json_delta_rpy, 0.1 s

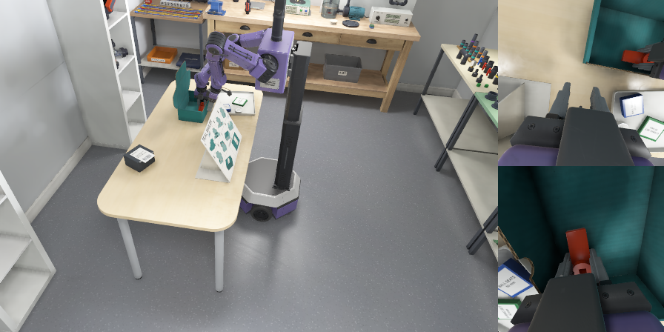R 508 -23 21, 0 0 -100, 100 4 0, 33. L 402 142 132, 25 1 -97, 4 -100 0, 40. Base. Camera -129 1954 1315, 11 -74 -66, -98 -19 6

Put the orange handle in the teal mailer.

{"right": {"grip": 0.51}}
